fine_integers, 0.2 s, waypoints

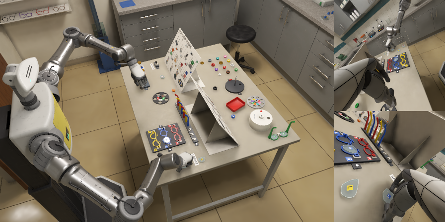R 659 -239 3, 1 0 -100, 90 44 1, 21, tips 15 24 122, 17 75 123, 7 47 75, -11 44 66. L 569 271 214, 0 0 -100, -34 94 0, 9, tips 17 -33 122, 18 -69 123, 7 -47 80, -11 -44 71. Base. Camera 398 -937 1298, 18 65 -74, 94 -33 -7
65922,-23944,313,16624,26609,90,2076,1535,2401,12183,1735,7477,12287,693,4716,7452,-1069,4384,6579,56854,27069,21354,-5462,30935,-54,939,1675,-3254,12176,1796,-6932,12338,715,-4694,7996,-1062,-4375,7117,0,0,0

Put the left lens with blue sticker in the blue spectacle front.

65814,-23950,134,16635,26624,49,576,1525,2838,12128,1836,7073,12183,693,4713,7291,-1070,4486,6324,56879,27085,21329,-5463,30940,-62,955,1688,-3297,12181,1754,-6926,12335,712,-4700,8011,-1064,-4374,7126,-2,2,1
